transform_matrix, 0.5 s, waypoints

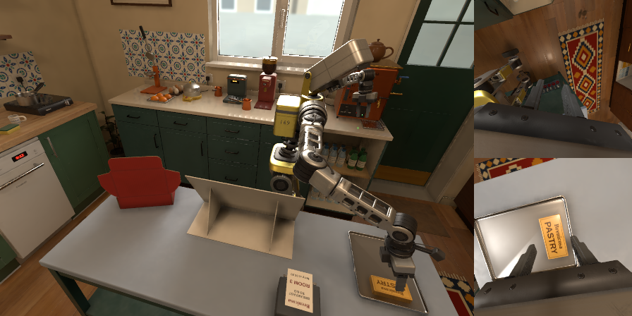R 354 -636 119, 27 0 -96, 0 -100 0, 68. L 336 192 324, 17 -14 -98, 85 -48 22, 36. Base. Camera -33 -1161 800, -21 81 -54, 96 26 3
right matrix: 0.962 0.002 0.274 0.354 0.002 -1.000 0.002 -0.636 0.274 -0.001 -0.962 0.119; gripper: 0.068
left matrix: 0.497 0.851 0.172 0.336 0.867 -0.478 -0.138 0.192 -0.035 0.218 -0.975 0.324; gripper: 0.036
base: 0.000 0.000 0.000

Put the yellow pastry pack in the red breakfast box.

right matrix: 0.962 -0.002 0.273 0.360 -0.002 -1.000 0.001 -0.633 0.273 -0.002 -0.962 0.053
